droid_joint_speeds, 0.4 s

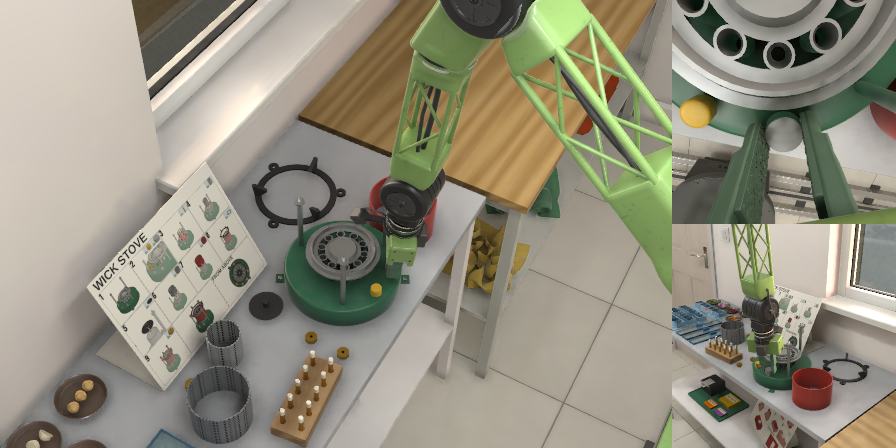R joints 7 47 126 -11 0 -26, 719 -84 53, 12 -1 -99, 49 -87 7, 27. Torso joints 609. Base. Camera 247 925 1445, 33 -57 -75, -86 -51 0

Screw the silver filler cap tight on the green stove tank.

[0.00, 0.00, 0.00, 0.78, -0.01, 0.74, 0.84, 0.000, 0.000, 0.000, 0.000]
